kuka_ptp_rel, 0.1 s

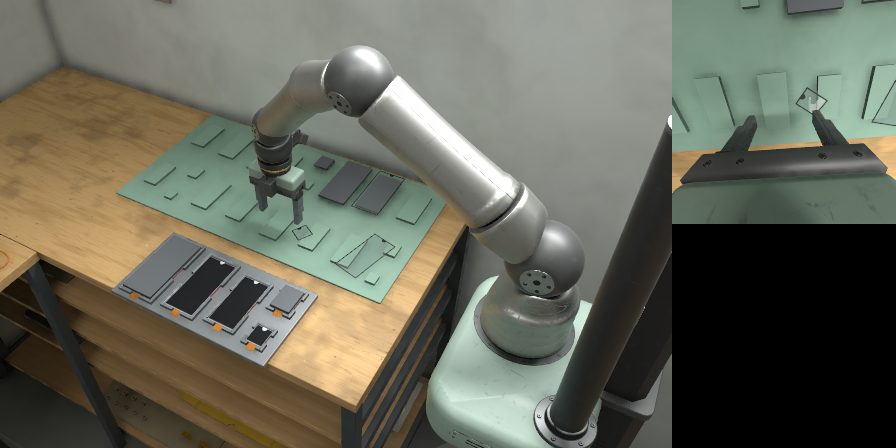R joints -6 49 -24 92 25 45 62, 600 -106 61, 0 0 -100, -100 1 0, 80. Torso joints 589. Base. Camera -19 728 990, 36 -63 -69, -87 -49 -1

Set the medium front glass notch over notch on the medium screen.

PTP_REL {A1 2.54, A2 -1.13, A3 0.19, A4 2.20, A5 0.02, A6 -1.25, A7 -3.08}
